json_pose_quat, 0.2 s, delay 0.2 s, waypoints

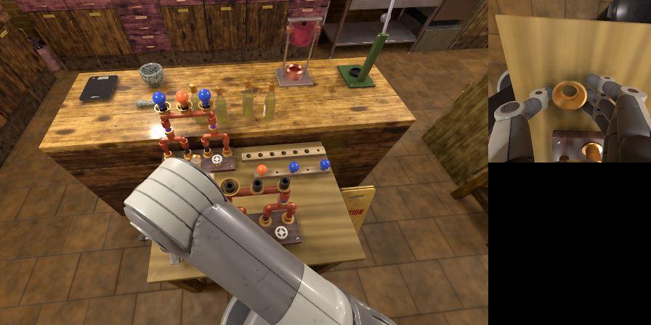R 61 529 24, 0 0 -100, 79 61 0, 56, tips 0 -41 176, 30 38 178, 0 38 178, -30 38 178. Base. Head 32 55. Camera 1 195 921, 48 30 -82, 53 -85 0
{"arm": {"position": [0.061, 0.529, 0.024], "rotation": [0.001, 0.440, 0.898, 0.000], "gripper": 0.056, "thumb": [0.000, -0.041, 0.176], "index": [0.030, 0.038, 0.178], "middle": [0.000, 0.038, 0.178], "ring": [-0.030, 0.038, 0.178]}, "base": [0.000, 0.000, 0.000], "head": [0.563, 0.965]}

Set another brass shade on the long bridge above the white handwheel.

{"arm": {"position": [0.061, 0.529, 0.023], "gripper": 0.026, "thumb": [0.000, -0.018, 0.171], "index": [0.030, 0.024, 0.176], "middle": [0.000, 0.025, 0.176], "ring": [-0.030, 0.025, 0.176]}, "head": [0.561, 0.965]}
